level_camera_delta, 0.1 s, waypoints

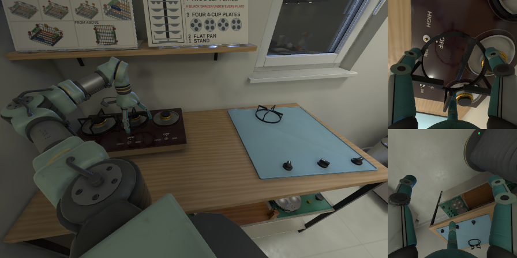R 452 254 -127, 0 100 0, -64 0 77, 142, tips 0 -82 147, 71 41 147, -71 41 147. L -290 414 555, 0 100 0, -82 1 57, 132, tips 0 76 149, 64 -36 149, -64 -35 149. Base. Head 50 40. Camera 558, 0 65 76, 100 0 0

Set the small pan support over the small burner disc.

R500500500500500500500i500500500 L482511525500500500485t500475504i466520502m534521502 B500500500 E499500
